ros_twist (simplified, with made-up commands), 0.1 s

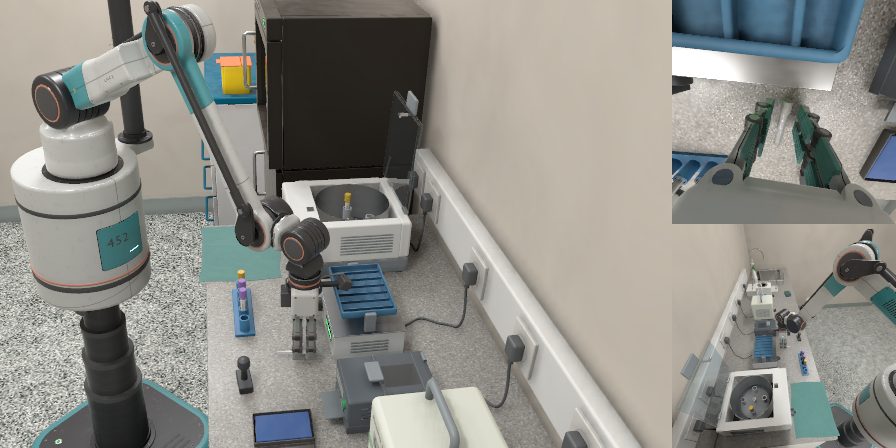R 697 7 941, 0 1 -100, 61 -79 -1, 36. Camera 1344 -856 1863, -48 72 -51, 82 57 4

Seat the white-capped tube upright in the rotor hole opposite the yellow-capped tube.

twist: {linear: {x: -0.008, y: 0.003, z: -0.026}, angular: {x: -0.04, y: -0.07, z: -0.09}}
gripper: {position: 0.012}
